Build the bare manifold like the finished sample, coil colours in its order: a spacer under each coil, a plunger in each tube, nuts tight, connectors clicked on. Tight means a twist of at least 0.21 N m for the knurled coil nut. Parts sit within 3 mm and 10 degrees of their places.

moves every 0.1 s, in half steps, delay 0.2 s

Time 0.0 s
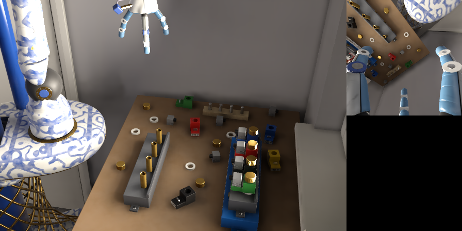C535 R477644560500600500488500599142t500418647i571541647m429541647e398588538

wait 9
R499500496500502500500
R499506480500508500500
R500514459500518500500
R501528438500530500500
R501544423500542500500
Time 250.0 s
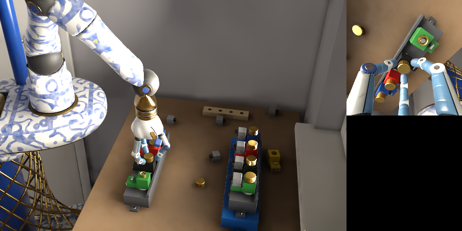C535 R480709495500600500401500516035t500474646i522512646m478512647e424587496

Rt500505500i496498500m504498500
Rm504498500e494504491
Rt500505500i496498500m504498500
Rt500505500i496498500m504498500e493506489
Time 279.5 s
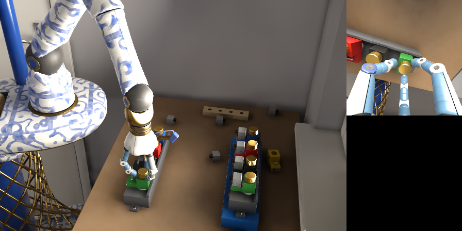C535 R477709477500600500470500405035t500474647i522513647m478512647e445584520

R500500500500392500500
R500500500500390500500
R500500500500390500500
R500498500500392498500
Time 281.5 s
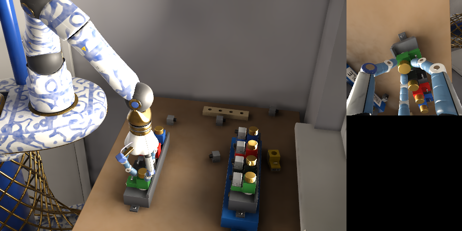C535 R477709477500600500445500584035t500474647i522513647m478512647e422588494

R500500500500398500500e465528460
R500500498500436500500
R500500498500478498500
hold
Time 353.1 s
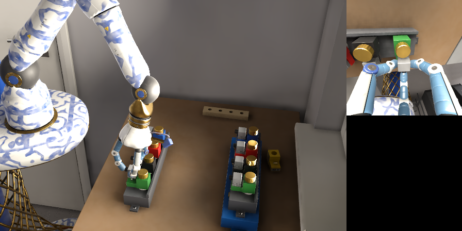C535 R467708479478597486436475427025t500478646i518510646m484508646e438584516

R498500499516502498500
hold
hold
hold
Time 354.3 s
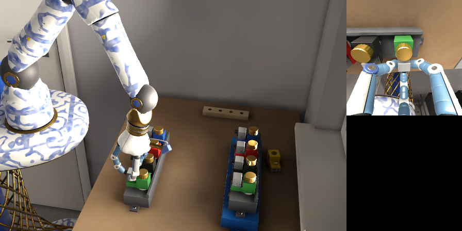C535 R467711479479598497435484425024t500478646i518510645m483508646e439585510

Rt501516493i486483490m511492494
Ri485482490m512492494
R498504500t501517492i486482490
R500498500t501517492
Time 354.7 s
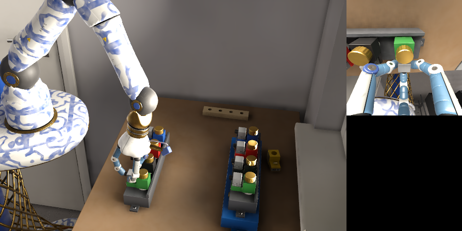C535 R467713479479598497435484425024t500479646i516511645m483508646e440586510

R500496500
R500494500
Rt501513495i491487494m505497498
Rt501515493i488485492m507496497
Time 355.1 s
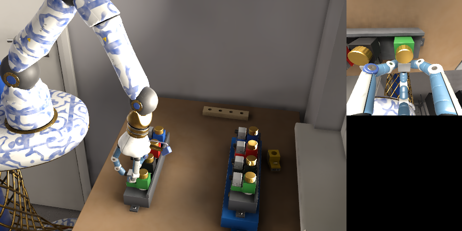C535 R467713479479598497435484426024t500479646i517510645m484508646e440586510

Rt501518491i486484490m509494495
R500496500t501519491i484483489m512493494
R500500500t501519491
Rt501519491
R500498500t501518491m511493494
hold
Rt501515493i486486491m509494495
Rt500507497i494493497m504498498
R498496500t500499500i501500500m499500500
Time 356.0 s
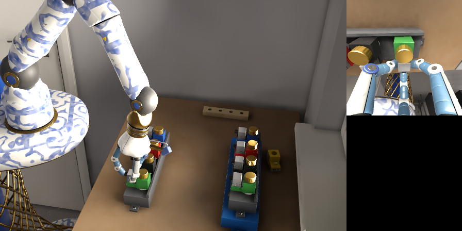C535 R467712479479598497435484426024t500478646i517510646m484508646e440586510

Rt500499500m499501500
R500496500t500499500i501501500m498501500
R500480500t500499500i501501500m498501500
R500456500t500497500i503501500m497502500
R498434500t500497499
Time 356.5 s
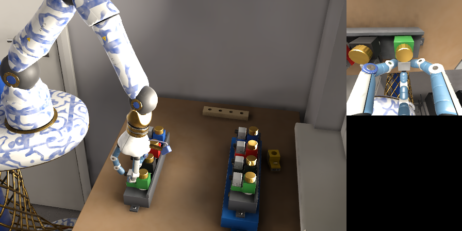C535 R467712479479598497435484425029t500476647i519512646m482509646e439585510

R500418500m497502500
R500412500t500499500i501501500m496503500
R498412499i501501500
R498424500i501501500
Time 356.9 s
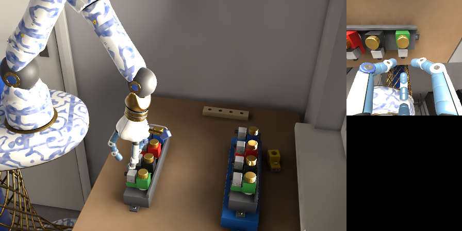C535 R467694479480598497435484425035t500473646i522513646m479511646e428578513

R500442500
R500466500
hold
R500498500500500502500
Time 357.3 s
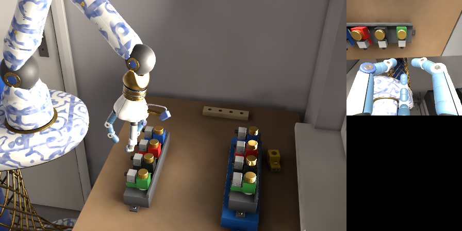C535 R466682479480598497435484425038t500473646i523513646m476513646e421574515

hold
Rm500501500
hold
hold
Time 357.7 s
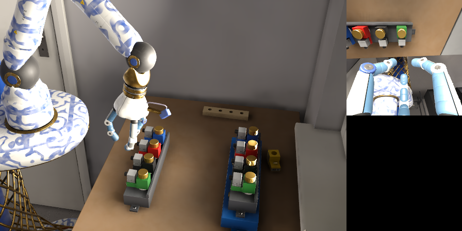C535 R466681479479598497435484425038t500473646i523513646m476513646e421574515

hold
hold
hold
hold
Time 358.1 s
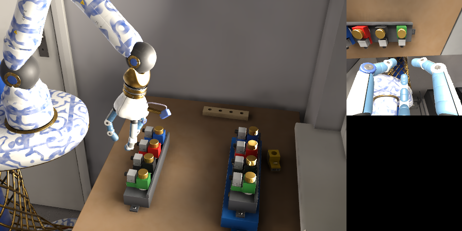C535 R466681479479598497435484425038t500473646i523513646m476514646e421574515

hold
hold
hold
hold
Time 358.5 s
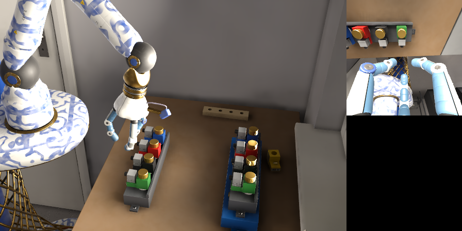C535 R466681479479598497435484425038t500473646i523513646m476514646e421574515

done
